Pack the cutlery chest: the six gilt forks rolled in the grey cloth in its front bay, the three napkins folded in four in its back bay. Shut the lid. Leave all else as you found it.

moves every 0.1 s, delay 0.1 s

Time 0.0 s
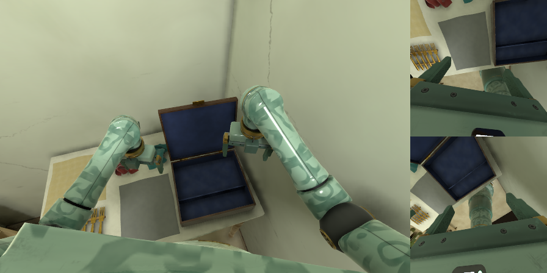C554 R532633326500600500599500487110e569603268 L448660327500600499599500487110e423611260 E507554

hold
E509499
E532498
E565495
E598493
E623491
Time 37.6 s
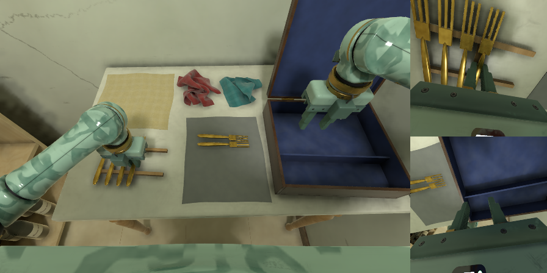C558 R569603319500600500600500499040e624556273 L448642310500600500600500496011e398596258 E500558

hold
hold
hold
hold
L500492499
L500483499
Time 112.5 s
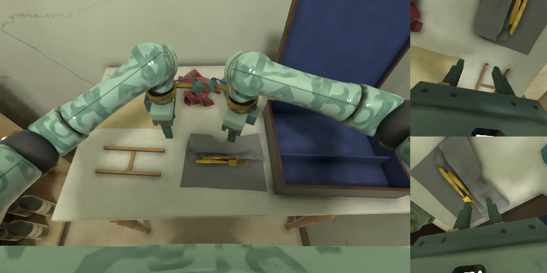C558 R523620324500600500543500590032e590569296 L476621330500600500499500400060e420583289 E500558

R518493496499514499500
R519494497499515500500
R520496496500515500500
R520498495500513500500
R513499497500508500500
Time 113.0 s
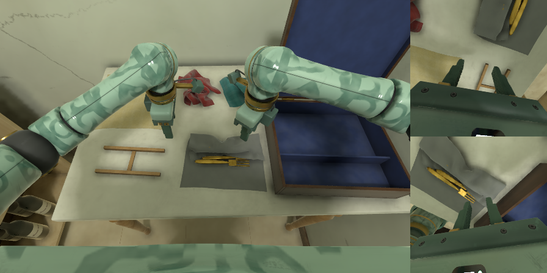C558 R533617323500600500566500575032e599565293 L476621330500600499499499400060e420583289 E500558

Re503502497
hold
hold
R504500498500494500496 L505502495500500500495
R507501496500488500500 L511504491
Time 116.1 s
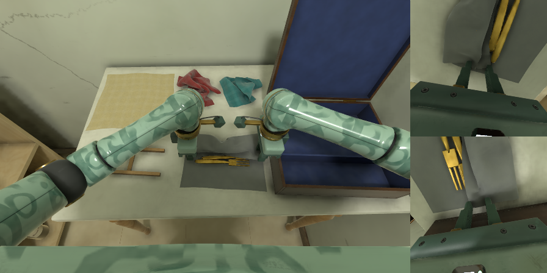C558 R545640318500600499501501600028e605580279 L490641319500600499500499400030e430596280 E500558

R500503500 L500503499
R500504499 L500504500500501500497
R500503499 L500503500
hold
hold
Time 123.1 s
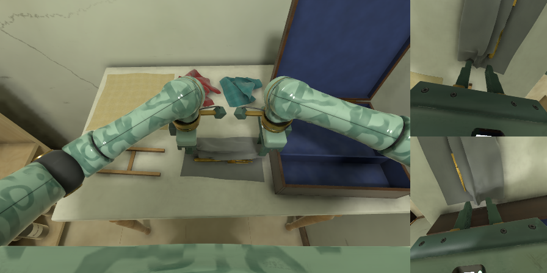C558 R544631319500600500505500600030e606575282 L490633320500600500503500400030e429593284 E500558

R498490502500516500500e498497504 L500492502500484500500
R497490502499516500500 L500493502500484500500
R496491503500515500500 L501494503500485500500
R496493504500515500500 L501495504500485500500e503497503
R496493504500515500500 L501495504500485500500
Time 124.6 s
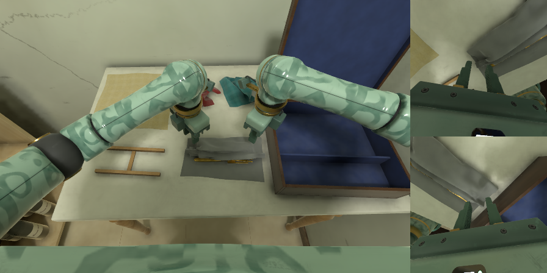C558 R539623324500600500565501576030e602570289 L491627325500600500564500423030e431587289 E500558

R496500493500512500500 L507500494500489500500
R496501492500514499500 L509500492500486500500e505502499
R496502493500514499500 L508501492500486500500
R496502494500514500500 L506502494500486500500
R496503493500515500500 L506502494500485500500
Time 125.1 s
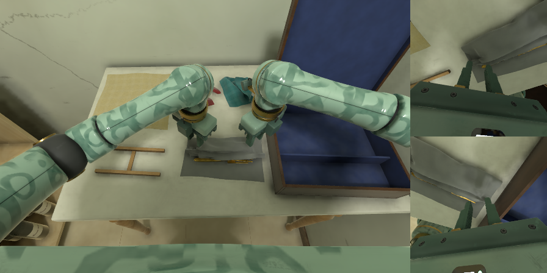C558 R537624321500600499580500560027e601570289 L495627322500600499579500439027e432587289 E500558

R497503493500515500500 L506502494500485500500
R497504494500514500500 L506503494500486500500
R497505495500514500500e499505497 L506503495500486500500
R497506495500514500500 L505504496500486499500
R498506496500514500500 L504504496500486499500
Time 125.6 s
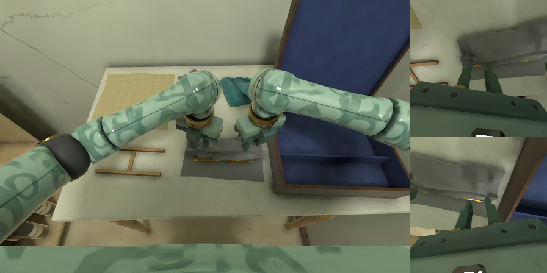C558 R535626318500600500593500536027e601571289 L498629319500600499593500463027e434587290 E500558

R498506496500514500500 L503505496500485500500
R498506497500515500500 L502505497500486500500e503505497
R499507498500515500500 L502505498500486500500
R499507498500514500500 L502505499501486500500
R499507499500513500500 L501506499501487500500
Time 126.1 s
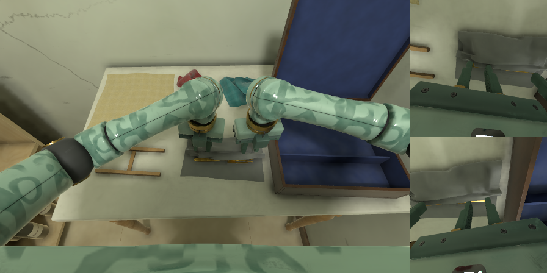C558 R534630317500600499600500509027e600572288 L500632318500600499599500489027e435589288 E500558

R500509499500508500500 L500508499500492500500
R500511499 L500510499
R500513499 L500512499
R500514500 L500513500500500500500
R500509499 L500509500
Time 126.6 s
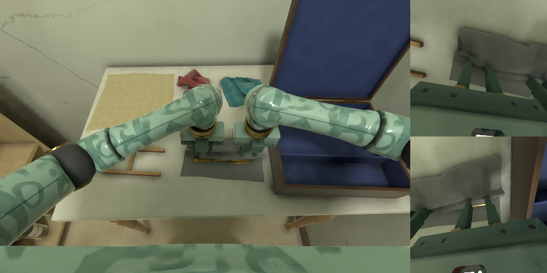C558 R534636317500600499600500499027e600575287 L500638318500600499600500499027e436591286 E500558

hold
R500499500
hold
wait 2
R500501500 L500501499
R500503500 L500503500
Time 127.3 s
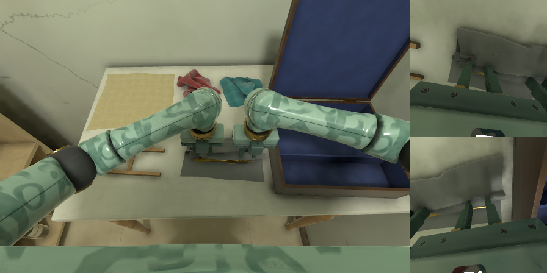C558 R534638317500600499600500499027e599576286 L500639318500600499600500499027e436592285 E500558

R500504499 L500504500
R500504499 L500504499
R500504499 L500504499
R500505499 L500506500
R500503500
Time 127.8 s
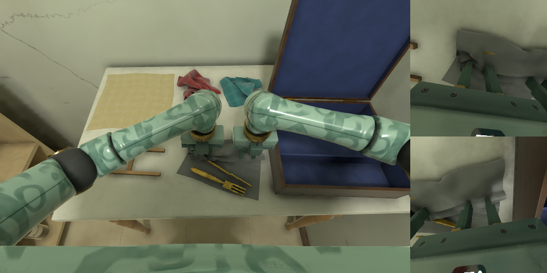C558 R534640317500600499600500499027e599577286 L500641318500600499600500499027e436593285 E500558

hold
hold
hold
hold
hold
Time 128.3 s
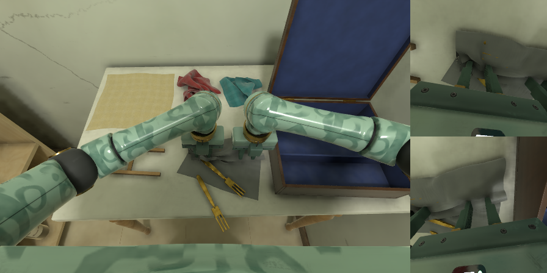C558 R534640317500600499600500499027e599578286 L500642318500600499600500499027e436593285 E500558

hold
hold
hold
R500490500 L499490500
R500479500 L499481499
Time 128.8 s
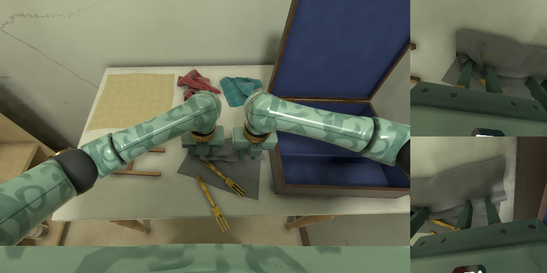C558 R534640317500600499600500499027e599578286 L500642318500600499600500499027e436593285 E500558

R500476500 L499479499
R500478500500499500500 L498482500500501500500
R501481500500494500500 L497485500500506500500e497496504
R502484501500489500500 L495487500500511500500e496496503
R504485502500487500500 L492488501500513500500e493495503
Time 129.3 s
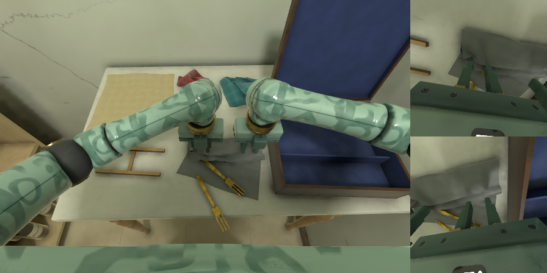C558 R534629317500600500600500503027e601572288 L499632318500600500600500496027e434589288 E500558

R506486503500486500500 L489488501500514500500e490495503
R507487503500486500500 L486490501500514500500
R509488505500486500500 L483491502500514500500
R510490506500486500500 L480492503500514501500
R512492506500486500500 L478493502499514501500
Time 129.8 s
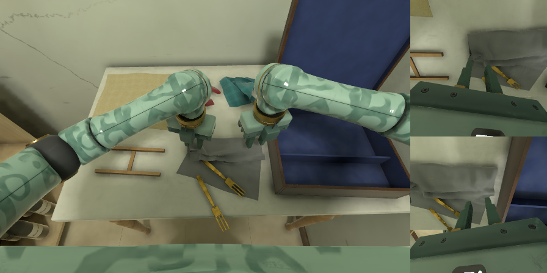C558 R537622318500600500596500528027e604568289 L492627319500600500595500470027e428587289 E500558

R513493506500486500500 L476495503499514500500
R513495507500488500500e506501495 L477497503500513500500e483501493
R508498504500493500500 L485499501e491502494
L495500500500502500500
hold
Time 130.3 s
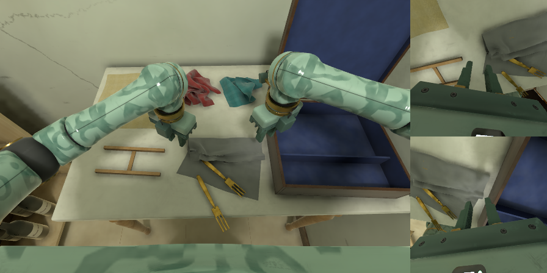C558 R544619322500600500587501549027e607567287 L481624320500600500586500450027e420586287 E500558

hold
hold
hold
R500499498500493500500 L505499498500497501500
R500499496500487500500 L510500496500494500500
R501500496500485500500 L511501495500492500500
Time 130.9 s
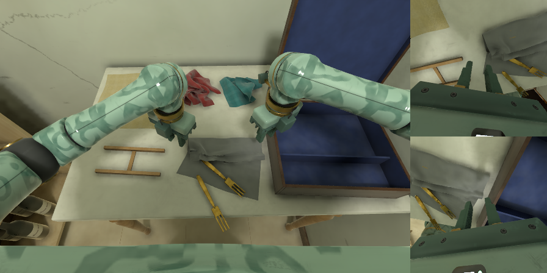C558 R544619322500600500585500552027e607567287 L482625320500600500587500451027e420586287 E500558

R501500496500484500500 L511501495500492500500
R501500496500484500500 L510501496500492500500
R501500497500485500500 L509502497500492500500
R501501497500485500500 L509502497500493500500
R501501497500485500500 L509502497500493500500
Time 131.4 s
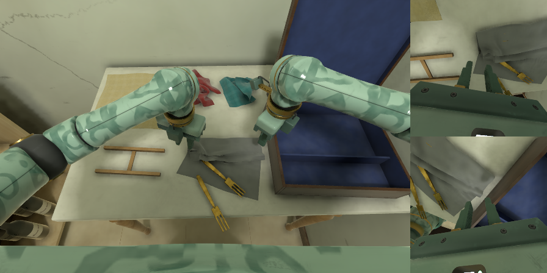C558 R544620320500600500566500575027e608568285 L488626318500600499593500464027e424586289 E500558

R501501497500485500500 L508503497500492500500
R502501497500485500500 L508504497500492499500
R502502497500484500500 L507504497500493499500
R502502498500484500500 L506504497501493500500e506506497
R502502498500485500500 L506505498501492500500
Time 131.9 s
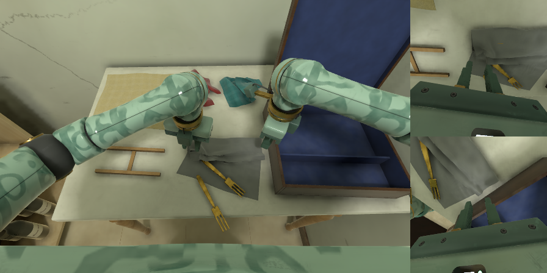C558 R545620318500600499542500591027e608569284 L492628317500600499598500478027e427587289 E500558

R502502498500485500500 L506505498500492500500
R502503499500485500500e500507496 L506505498500492500500
R502503499500485500500 L505505498500492500500
R502503499500485500500 L504506499500493500500
R502504500500486500500 L504506499500494500500
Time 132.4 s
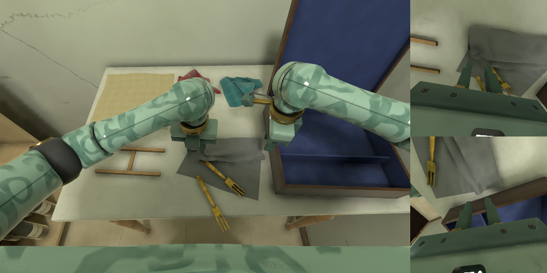C558 R546622317500600499514501599027e609572282 L495630315500600500600500493027e430588288 E500558

R503512499500491500500 L504508499500496500500
R503520499 L504509500
R504525500 L503510500
R503526500 L501511500
R501522500 L501510499
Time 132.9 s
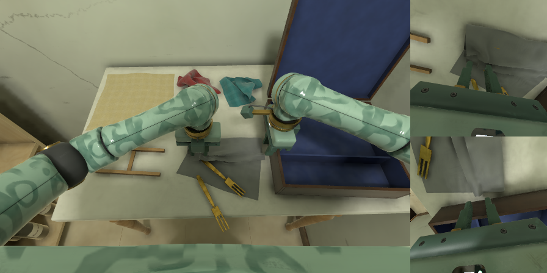C558 R548630318500600499500501600027e608576279 L497635316500600499600500499027e432591286 E500558

R500517500 L500507499
R500513499 L500506500
R500511499 L500505500
R500509500 L500504499
R500506500 L500503499
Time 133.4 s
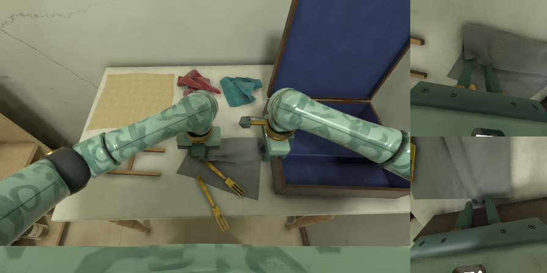C558 R548639318500600499501501600027e607581277 L497639315500600499600500499027e433592284 E500558

R500503499
L500500500
hold
hold
R500500500500500500496 L500499500500500500496
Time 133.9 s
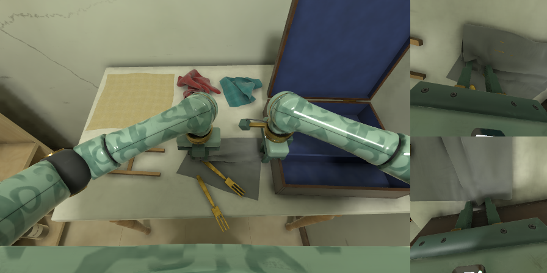C558 R548641318500600499501501600027e607582276 L497640315500600500600500499027e433593284 E500558

hold
R500500500500500500497 L500500499500500500496
L500500499
R500499499500500500496 L500500500500500500496
hold
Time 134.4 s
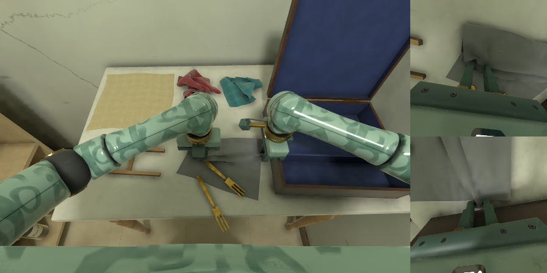C558 R548641318500600499501501600016e607582276 L497640315500600499600500499017e433593284 E500558

R500500500
hold
hold
hold
hold
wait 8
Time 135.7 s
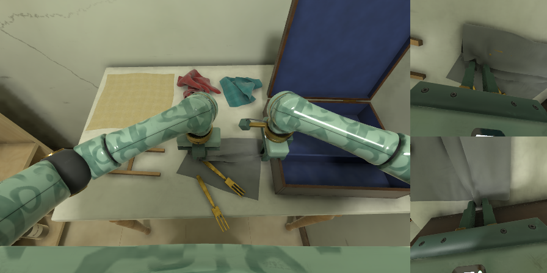C558 R548641318500600499501501600016e607582276 L497640315500600499600500499017e433593284 E500558

hold
hold
hold
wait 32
R500500499500500500496 L500499499500500500496
hold
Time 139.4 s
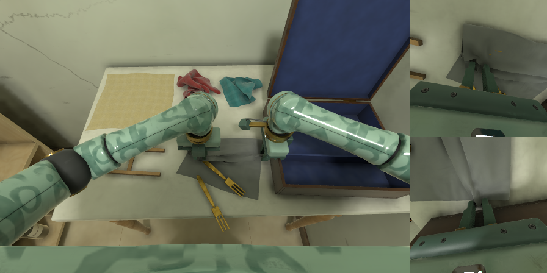C558 R548641318500600499501501600016e607582276 L497640315500600499600500499017e433593284 E500558

L500500500500500500496
R500500500500500500497 L500500500
hold
hold
R500500500500500500497 L500500500500500500497
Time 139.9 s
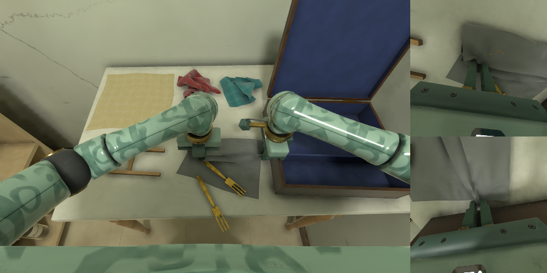C558 R548641318500600499501501600009e607582276 L497640315500600499600500499011e433593284 E500558

hold
R500500500500500500505
hold
R500500499500500500497 L500499499500500500497
hold
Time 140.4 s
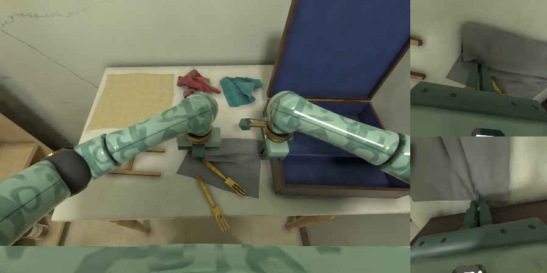C558 R548641318500600499501501600007e607581276 L497640315500600499600500499002e433593284 E500558

hold
hold
hold
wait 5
R499495500 L500496500
R499491501 L500492501
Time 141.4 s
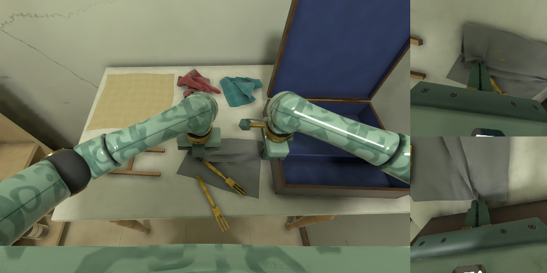C558 R548641318500600499501501600003e607581276 L497640315500600499600500499002e433593284 E500558

R499489501 L499490502
R499489500 L499490501e500498501
R499489501 L500490501
R500490501 L501491501
R500494500 L500494501
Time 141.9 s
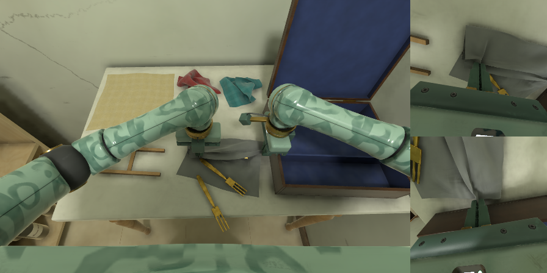C558 R548636318500600499501501600003e607579278 L497635316500600499600500499002e433591286 E500558

hold
hold
hold
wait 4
R500498500
R500497500
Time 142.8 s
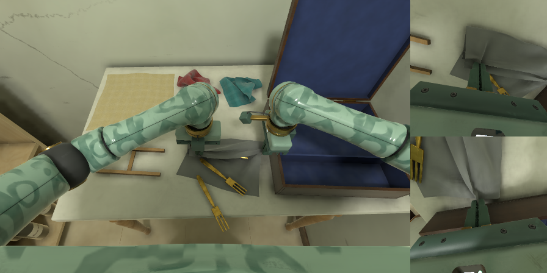C558 R548635318500600499501501600003e608578278 L497634316500600499600500499002e433590286 E500558

R500495500
R501494501
R501493502
R501492502
R501490502
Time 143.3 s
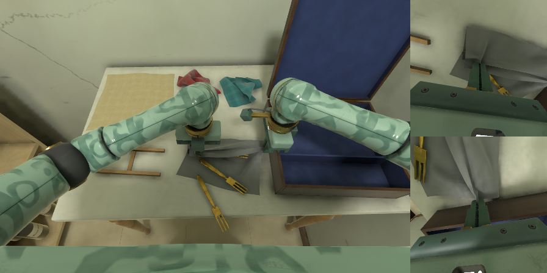C558 R548632319500600499501501600003e608577279 L497634316500600499600500499002e433590286 E500558

R501489502
R501493501e500500500
hold
hold
hold
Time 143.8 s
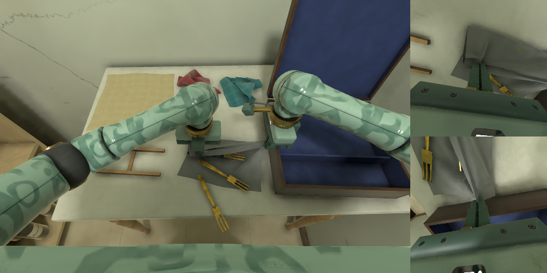C558 R548629320500600499501501600003e608576280 L497634316500600499600500499002e433591286 E500558

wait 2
R500509497
R500518494
R499520493
R499517494
R499512495
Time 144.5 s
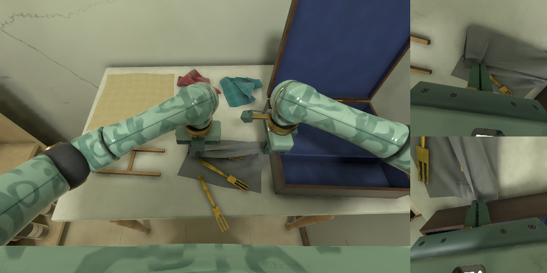C558 R548635318500600499501501600003e608579277 L497634316500600499600500499002e433591286 E500558

R500507497501500500527
R500503498
hold
hold
hold
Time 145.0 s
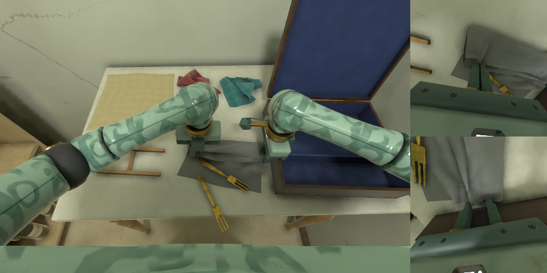C558 R548639317500600500501500600030e608581276 L497634316500600499600500499002e433591286 E500558

hold
R500498500
R500493500
R499486501
R499479501
R499475502
R497474503
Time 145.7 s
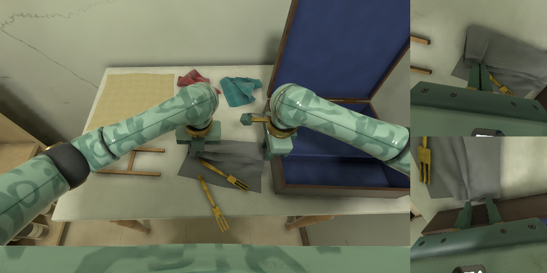C558 R548633317500600500501500600030e608578277 L497634316500600499600500499002e433591286 E500558

R496475505
R495475508
R494475510
R493474513
R492476513
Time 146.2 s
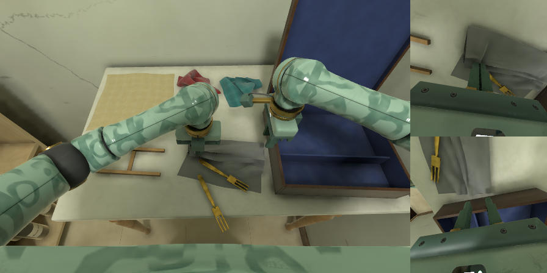C558 R546620321500600500501500600030e608571284 L497634316500600499600500499002e433591286 E500558

R495485508
hold
hold
hold
L500491505
